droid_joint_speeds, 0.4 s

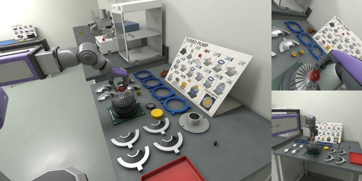R joints 23 91 41 16 -58 -28, 639 -191 149, -1 -1 -100, 100 1 -1, 31, tips 15 24 122, 24 71 123, 6 71 123, -9 32 78, -18 33 70. Torso joints 689. Base. Camera 401 -760 516, 41 73 -54, 83 -54 -11

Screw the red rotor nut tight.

[0.16, 0.00, 0.159, 0.62, -0.91, -1.70, 0.79, 0.001, 0.015, 0.000, 0.000, -0.010, 0.000, 0.000, -0.017, 0.000, 0.000, 0.000, 0.000, 0.000, 0.000, 0.000, 0.000, 0.000, 0.000, 0.000]
